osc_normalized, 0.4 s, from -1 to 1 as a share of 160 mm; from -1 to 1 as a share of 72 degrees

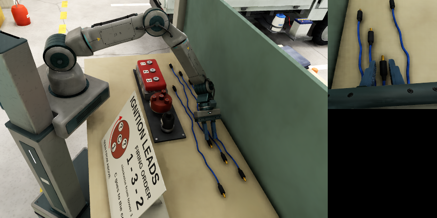R 215 -619 40, -55 -46 -69, -65 76 1, 25. Base. Camera -521 -678 839, 68 27 -68, 43 -90 7

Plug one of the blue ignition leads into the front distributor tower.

[-0.015, -0.004, -0.133, 0.000, 0.000, -0.003, 0.54, 0.000, 0.000, 0.000]
